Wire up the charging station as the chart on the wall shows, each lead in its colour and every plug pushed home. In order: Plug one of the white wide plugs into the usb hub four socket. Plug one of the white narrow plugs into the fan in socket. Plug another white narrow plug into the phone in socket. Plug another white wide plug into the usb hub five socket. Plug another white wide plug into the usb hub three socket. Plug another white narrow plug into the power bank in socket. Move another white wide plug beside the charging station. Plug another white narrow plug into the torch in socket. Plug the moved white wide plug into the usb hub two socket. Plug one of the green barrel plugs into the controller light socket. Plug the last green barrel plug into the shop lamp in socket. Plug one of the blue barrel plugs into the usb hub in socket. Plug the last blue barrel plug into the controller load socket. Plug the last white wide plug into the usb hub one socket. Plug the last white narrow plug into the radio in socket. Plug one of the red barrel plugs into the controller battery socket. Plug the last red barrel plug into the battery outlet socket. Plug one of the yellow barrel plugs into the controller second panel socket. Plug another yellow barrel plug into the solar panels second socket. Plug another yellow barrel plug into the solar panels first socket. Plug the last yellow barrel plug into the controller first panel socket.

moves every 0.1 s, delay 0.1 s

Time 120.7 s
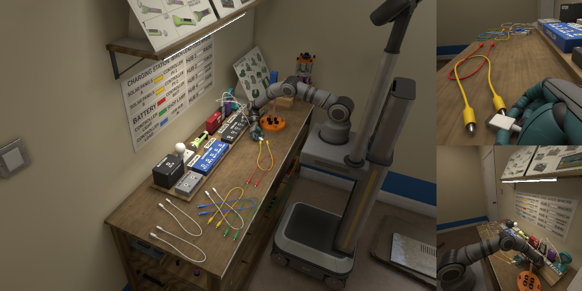C536 R559743599554565447429500429006t515525590i515550591m505537561e591662603

hold
Rt501511496i502491496
Rt501512495i502490495m500500497
R501499500t501513494i502488494
R501496500t501510496i501491495
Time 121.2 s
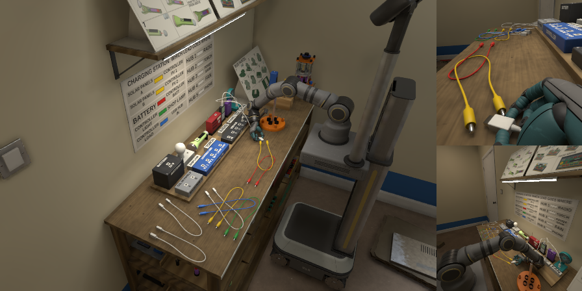C536 R559743599554565447429500429006t515525590i516550592m505538558e591662603

R500491500t501511496i502490495m500500498
R500484500t501510496i502491495m500500498
R500475500
R500467501t500508497i500493496m500500498
R500465501t500507498i500494497m500500498
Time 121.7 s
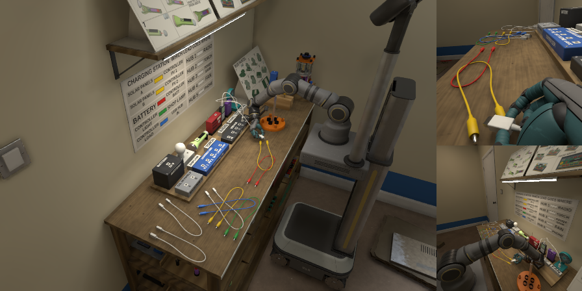C536 R559737599554565447429500429006t515525590i516549592m505539557e592658602

R500468500t501508497m500500498
R500477500t501509497i502492496e503485493
R501487500t500507497i501494497m500500498
hold
hold
